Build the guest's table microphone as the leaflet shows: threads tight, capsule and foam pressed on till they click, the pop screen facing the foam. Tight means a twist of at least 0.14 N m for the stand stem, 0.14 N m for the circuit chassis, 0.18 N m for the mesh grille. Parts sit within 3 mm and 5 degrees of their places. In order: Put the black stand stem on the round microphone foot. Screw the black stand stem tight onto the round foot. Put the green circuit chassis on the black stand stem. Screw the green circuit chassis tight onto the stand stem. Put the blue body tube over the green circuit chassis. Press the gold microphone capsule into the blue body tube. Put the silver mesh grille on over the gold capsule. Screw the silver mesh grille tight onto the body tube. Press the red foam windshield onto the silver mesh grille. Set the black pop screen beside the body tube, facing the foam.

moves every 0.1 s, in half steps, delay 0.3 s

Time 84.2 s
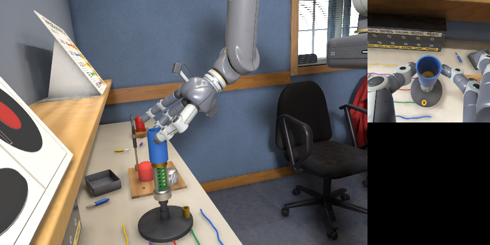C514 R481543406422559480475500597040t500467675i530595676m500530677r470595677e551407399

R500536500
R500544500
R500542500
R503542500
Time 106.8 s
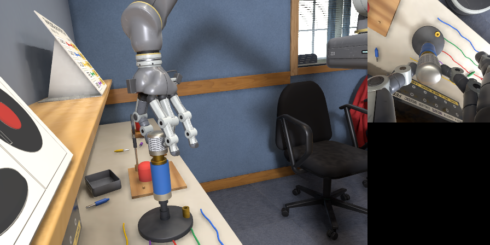C514 R480547406500600500570500429040t500467675i530595676m500530677r470595676e549409398

R501508502
R500508500
R500508500
hold
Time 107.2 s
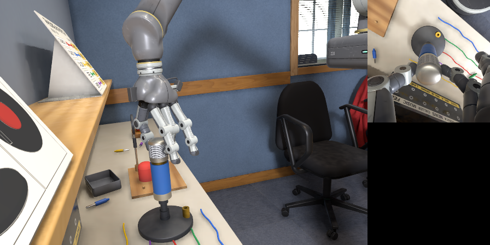C514 R480551406500600500570500429040t500467675i530595676m500530677r470595676e548411398

R503504500
hold
hold
R503504500500548500500
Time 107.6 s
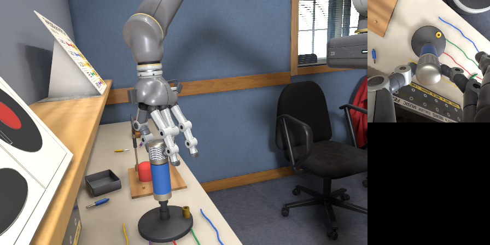C514 R480552406500600500570500429040t500467675i530595676m500530677r470595676e548411399

R503504500500598500500
R502504499502614499500e504518444
R502504499502614499500
R502504499502616499500
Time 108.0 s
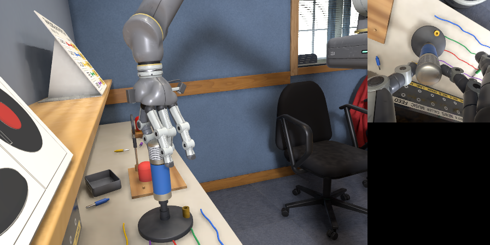C514 R480552406500600499540499408040t500467675i530595676m500530677r470595676e548412395

R502504499500616500500e506526442
R502504499500614500500
R502504499502614499500
R500504500502616499500
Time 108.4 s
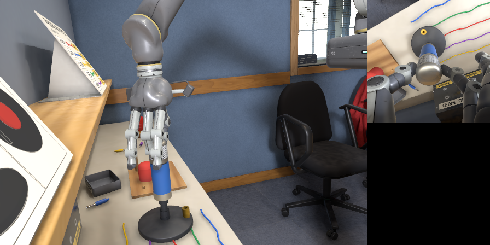C514 R480552406500600499455499410040t500467675i530595676m500530677r470595676e549416383

R500504500502616499500e507540447
R500504500502614499500
R500504500500614500500e505544451
R500504500500614500500
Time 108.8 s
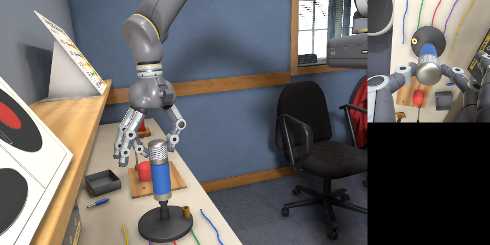C514 R480552405500600500403500477040t500467675i530595676m500530677r470595676e551423372

R500504500499614498500
R500504500499612498500e504552462
R501504502500610500500
R501504502500610500500
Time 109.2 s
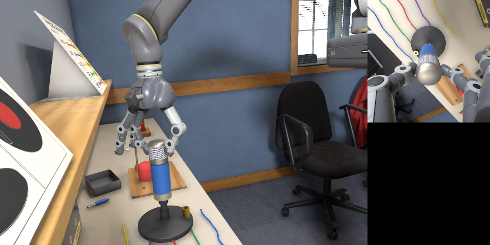C514 R479552405500600500420500560040t500467675i530595676m500530677r470595676e552431363

R501504502499608498500
R501504502499608498500e505550475
R501504502500608500500
R501504502500610500500e506554476
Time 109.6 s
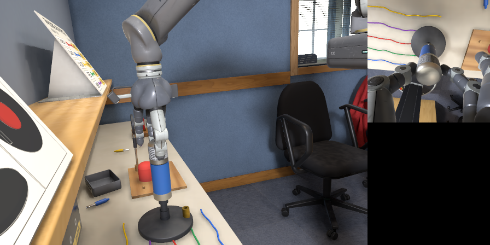C514 R479552406500600500491500600040t500467675i530595676m500530677r470595676e554441356

R503504503498610501500
R503504503498608501500
R503504500500606500500e504552486
R503504500499604498500
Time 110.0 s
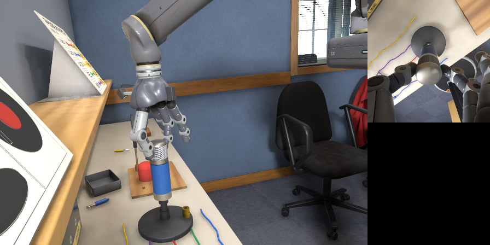C514 R479552406500600500568500574040t500467675i530595676m500530677r470595676e556452350

R503504500498604501500
R504504502498604501500e506552489
R503502500500604500500
R503504500500604500500
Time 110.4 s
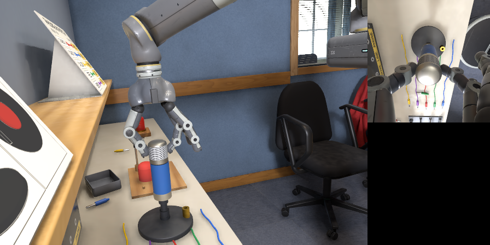C514 R480552406500600500600500502040t500467675i530595676m500530677r470595676e557462348

R503502500500604500500
R503502500500600500500e507548496
R503504500500568500500
R503502500
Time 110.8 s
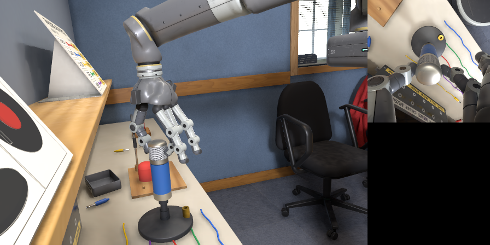C514 R480552406500600500572500430040t500467675i530595676m500530677r470595676e558471347

R501502502500506500500
hold
hold
Rt500530489m500456480
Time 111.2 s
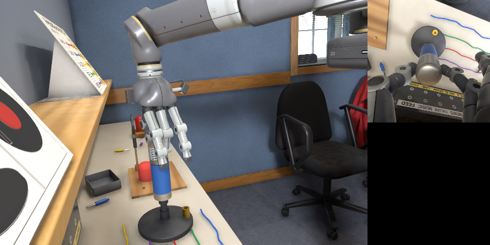C514 R480552406500600499547499412040t500467675i530595676m500530677r470595676e558476347

R503504500t500513497m500480494
Rt500499500m500500501
R503504500503492500500t500498500m500501500
R500504500503454500500t500497500m500502500
R499502498500416500500t500497500m500503500
R499498498500398500500t500495500i500512494m500505500r500512494e493456504
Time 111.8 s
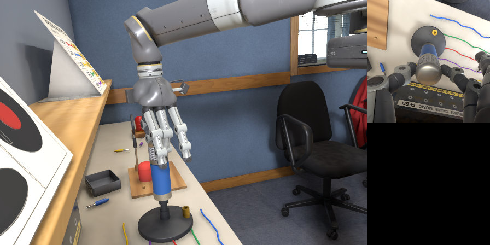C514 R480552406500600500549500413044t500465675i530595676m500532678r470595676e559476346

R500498500500396500500t500495500i500517491m500505500r500517491
R500498500500396500500t500497500i500517490r500517490e495458504
R500498500500396500500t500499501i500516489r500516489
R498500501500396500500i500513490r500513490
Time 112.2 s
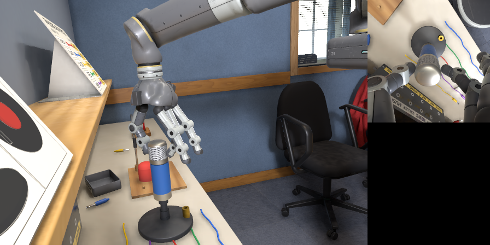C514 R480552406500600500594500467053t500460675i530605671m500537678r470605671e557467347

R500502500500396500500i500510492r500510492e496458511
R500498500500396500500
R501498502500396500500m500500501
R498496501500396500500e495456515
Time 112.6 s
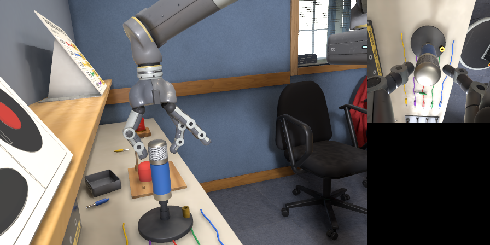C514 R480553406500600500589500545056t500459676i530622659m500538678r470622659e556457349

R500500500500396500500r500501499
R499500498500396500500
R500500500500394500500e494456524
R501498502500392500500
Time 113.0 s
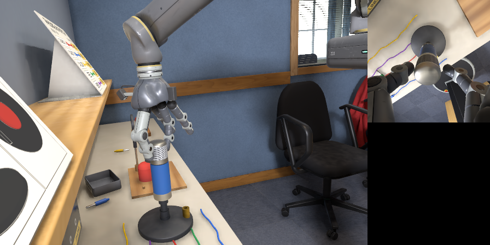C514 R480552406500600500538500592056t500459676i530624657m500539678r470624657e555449352

R500500500500392500500
R499498498500392500500e494460529
R500498500500392500500
R500500500500392500500
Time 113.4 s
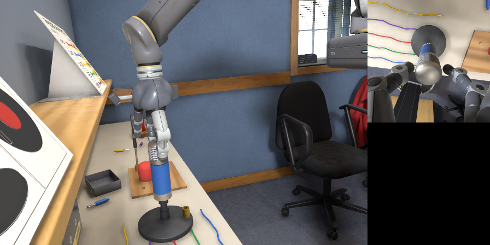C514 R480552406500600500448500586056t500459676i530624657m500538678r470625657e553436359

R500500500500392500500e493462538
R500500500500392500500
R502500499500390500500
R500498500500392500500e495468541
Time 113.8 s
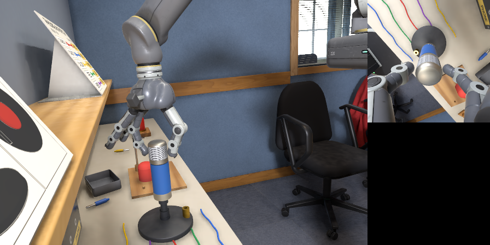C514 R479552406500600500402500518056t500459676i530624657m500538678r470625657e551427367

R501498502500392500500
R502500499500392500500
R500500500500392500500e495476544
R501498502500392500500
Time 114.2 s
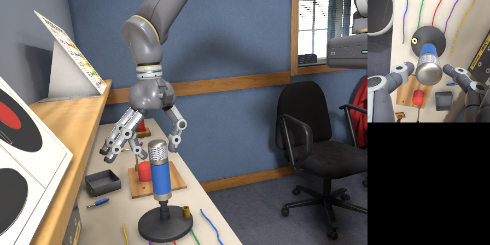C514 R480552406500600500421500438056t500459676i530624657m500538678r470625657e550420377

R500498500500392500500
R500500500500392500500
R500500500500392500500e494486542
R501500502500392500500
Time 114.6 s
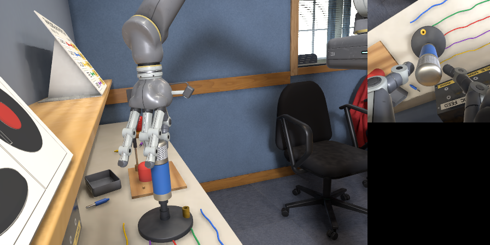C514 R480552406500600500494500400056t500459676i530624657m500538678r470625657e549415388

R500500500500392500500
R501500502500412500500
R500500500500458500500
R500500500500490500500
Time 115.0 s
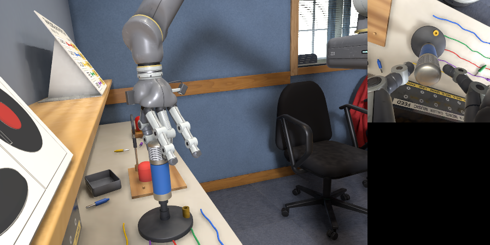C514 R480552406500600500571500429056t500459676i530624657m500538678r470625657e547412398

Re500502494
hold
hold
Rt500508500m500492500
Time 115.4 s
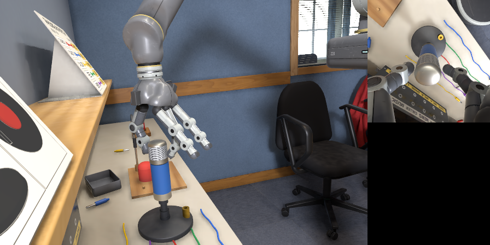C514 R480552406500600500583500445056t500459676i530624657m500538678r470625657e547411400

R500500500500502500500t500504499m500494499r500500501e499498508
Rt500515496i500496504m500477493r500495504e499498514
Rt500501500i500501500m500495500r500499500
Rt500506499i500499500m500492498e499498511
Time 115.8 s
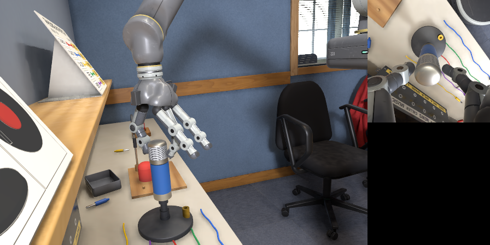C514 R480552406500600500583500444047t500463676i530624657m500533678r470625656e547411401

R500498500500506500500t500520495i500498502m500472491r500502499
R500498500500534500500t500533488i500494505m500454478r500498501e500498503
R500498500500564500500t500535486i500493505m500450474r500494504
R500498500500584500500t500536485i500492506m500449473r500492506
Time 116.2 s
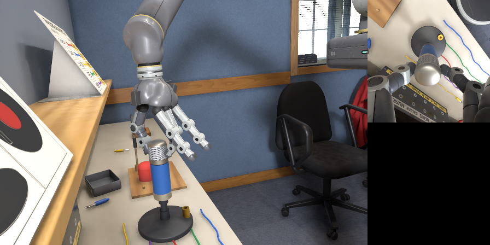C514 R480552406500600500582500442041t500465676i530620661m500530677r470619662e547411403

R500498500500598500500i500495504r500492505
R500498500500606500500i500498501r500492505e505510451
R500498500500608500500r500492505
R500498500501608502500i500499500r500492505
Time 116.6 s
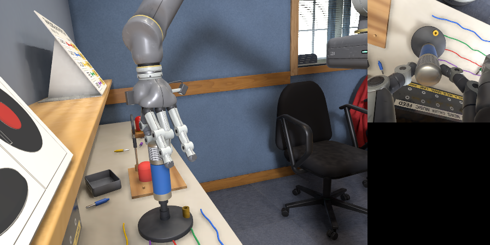C514 R480553406500600500534500406040t500467675i530609670m500530677r470612667e547412398

R500498500501610502500i500495503r500492505
R501498502500610500500i500494504r500493504e507522447
R500498503500608500500i500494504
R500498503502608499500
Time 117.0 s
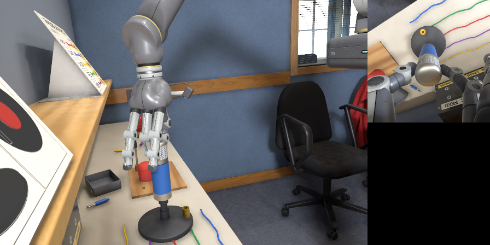C514 R480553405500600500452500412039t500467675i530607670m500530677r470602673e549414388

R501498502502608499500i500500499r500498501
R501498502500608500500e506530452
R503498503500610500500i500500499
R503498503500610500500i500496502
